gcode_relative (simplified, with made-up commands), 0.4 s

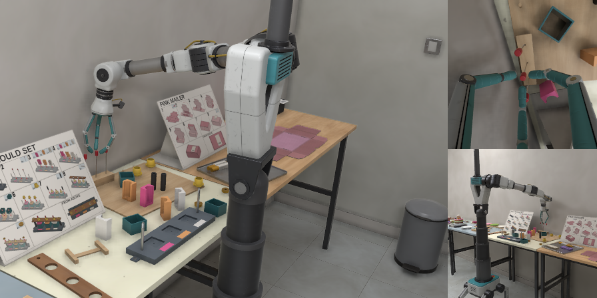R 705 -344 948, 12 5 -99, -61 79 -4, 26, tips 0 -19 199, 17 10 199, -17 10 200. Base. Camera -386 1265 1705, 32 -88 -35, -92 -38 9

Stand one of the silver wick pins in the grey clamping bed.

G91 G1 X-0.3 Y0.0 Z-6.2
